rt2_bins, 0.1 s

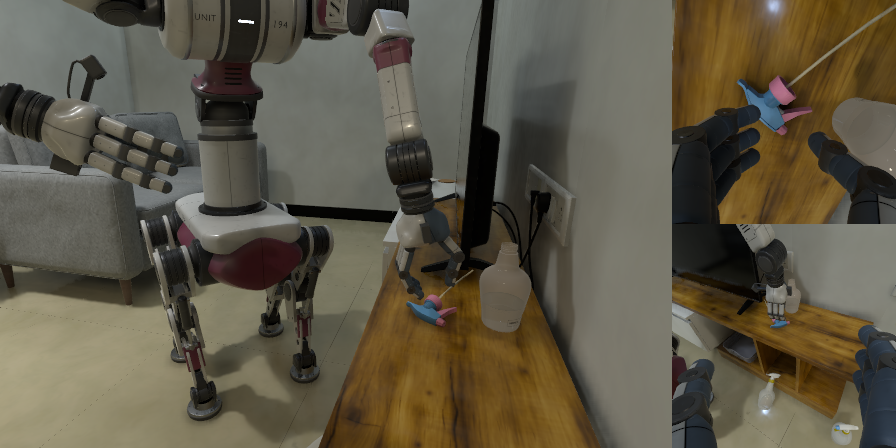R 587 -234 328, 21 90 -39, 98 -21 3, 126, tips 0 -75 145, 23 74 147, 0 74 147, -23 74 147. L 671 195 81, 11 21 -97, 51 83 24, 44, tips 0 32 145, 23 -30 147, 0 -30 147, -23 -30 147. Camera 1196 -312 404, -83 47 -28, 49 87 0

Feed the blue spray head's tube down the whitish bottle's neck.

0 128 128 128 128 128 128 0 128 128 128 128 128 128 128 128 128 128 128 128 127 131 130 131 131 102 166 128 128 128 128 128 128 128 128 128 128 128 128
